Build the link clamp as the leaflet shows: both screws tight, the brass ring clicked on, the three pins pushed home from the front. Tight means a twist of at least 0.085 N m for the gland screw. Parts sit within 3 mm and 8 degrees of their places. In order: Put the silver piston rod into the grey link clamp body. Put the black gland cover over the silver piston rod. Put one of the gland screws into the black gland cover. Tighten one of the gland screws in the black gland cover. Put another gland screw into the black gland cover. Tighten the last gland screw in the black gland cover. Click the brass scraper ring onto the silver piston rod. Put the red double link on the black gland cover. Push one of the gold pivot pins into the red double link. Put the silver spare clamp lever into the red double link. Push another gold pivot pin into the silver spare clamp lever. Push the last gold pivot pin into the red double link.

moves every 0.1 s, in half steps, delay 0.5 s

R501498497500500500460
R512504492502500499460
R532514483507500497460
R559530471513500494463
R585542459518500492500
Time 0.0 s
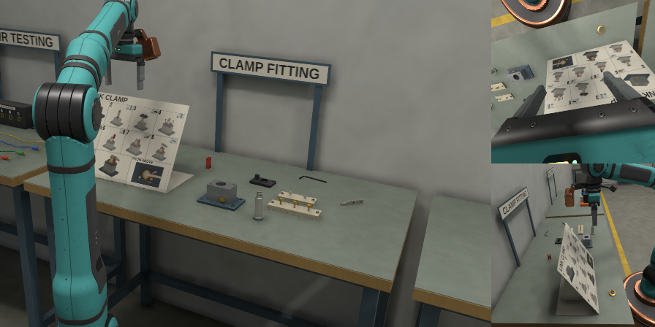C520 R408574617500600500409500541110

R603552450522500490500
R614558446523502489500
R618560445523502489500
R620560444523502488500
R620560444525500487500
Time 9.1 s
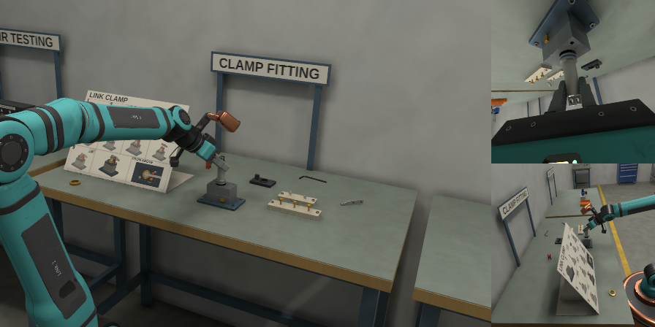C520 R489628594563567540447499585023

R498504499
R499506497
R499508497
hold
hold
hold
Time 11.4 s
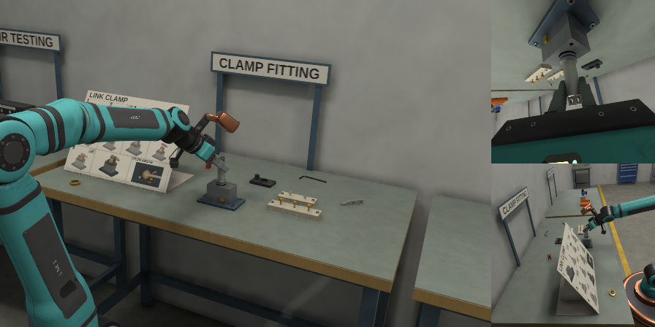C520 R489629594564566539448500585023

R499514497
R498528499
R498536499
R499530497
R499518497
hold
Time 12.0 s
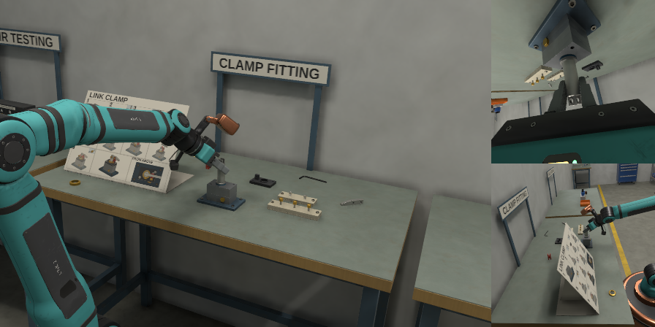C520 R489631594564566539448500585023

hold
hold
R499498497
R499498497500500500515
hold
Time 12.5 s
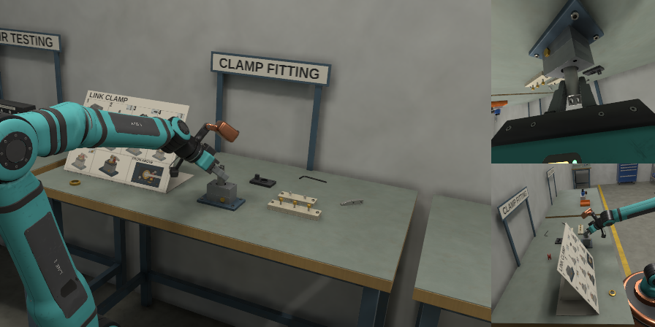C520 R489636594564566539448500585023

hold
hold
hold
hold
R497474497
R495446496
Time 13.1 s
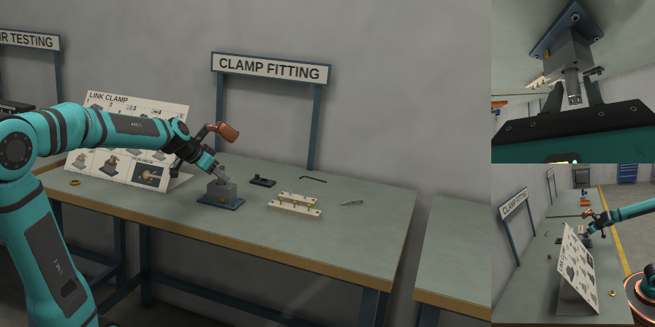C520 R489637594564566539448500585038

R496410499497504503500
R501392504496510507500
R515408519491520514500
R528440531489530522500
R542482545488536528500
R546512550489538530531
R549530550490540531500
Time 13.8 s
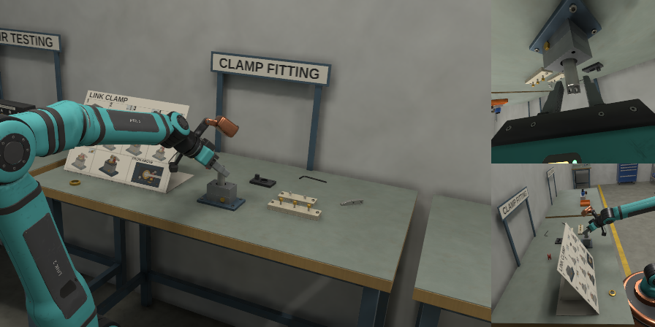C520 R488630594564566539448500586038

R547540552491540531500
R547544551493540529500
R547546553494540532500
R547546553495538532500
R547544555497538532500
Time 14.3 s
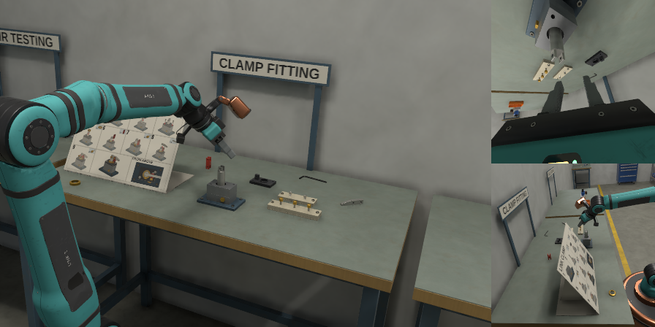C520 R495620602558579520468499595053

R546544557500538532500
R544544558501540532500
R543544558505540532500
R544544559506540531500
R545544559507538531500
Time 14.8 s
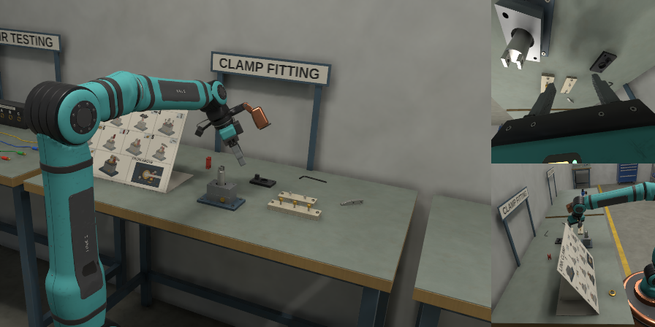C520 R504629612543590503495500600069

R544542558508538529500
R541540556509536527500
R536534551509532524500
R530526540508526520500
R522518529507518515500
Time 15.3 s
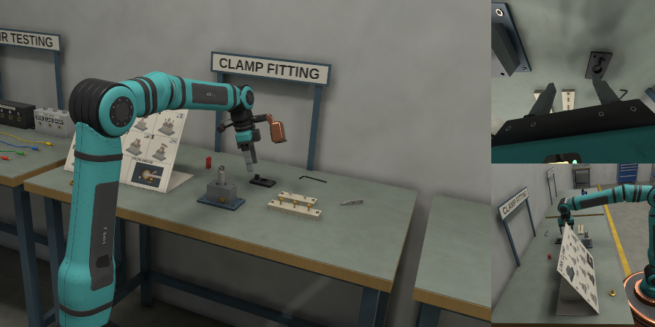C520 R512638623523597496520500598069

R511510517504512509500
hold
hold
hold
R498514501
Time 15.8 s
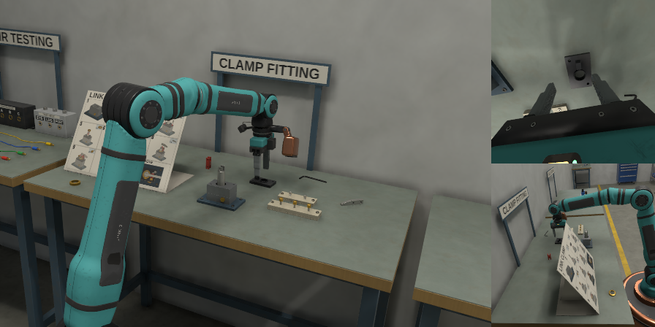C520 R521646635503600498544500590069

R496530502
R496542502
R496542500
R497532499
R496524497
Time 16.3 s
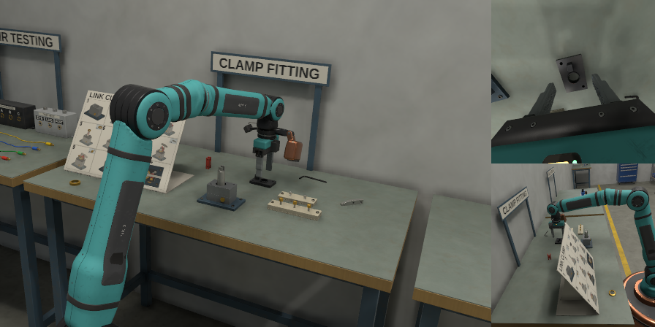C520 R522648636500600500547500588069

hold
hold
hold
R500498500502500499460
R500498500502500499460
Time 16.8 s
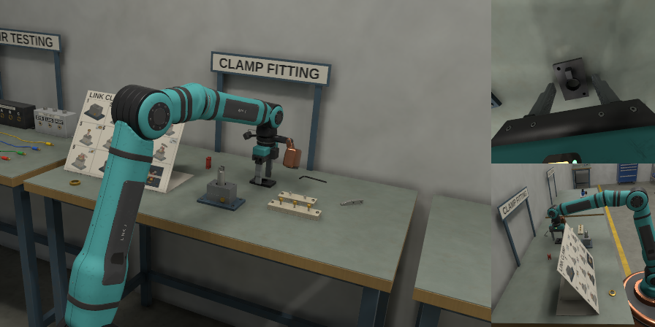C520 R522655637500600500547500588069

R499498498502500499460
R497496499500500500460
R497494499500500500490
R497482499499500498490
R497468499500500500490
